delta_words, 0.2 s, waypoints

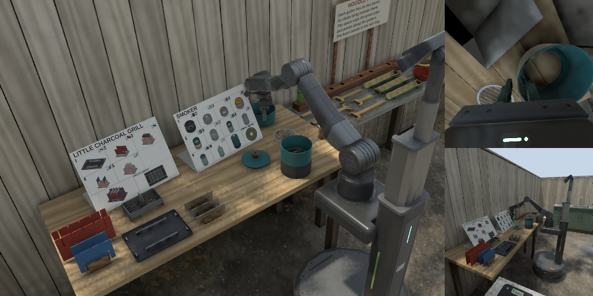R 122 1257 1935, 0 100 0, -5 0 100, 28. Base. Camera 1331, -5 60 80, 100 8 0

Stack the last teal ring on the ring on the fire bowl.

R down 7 tipaway 0 B500500500
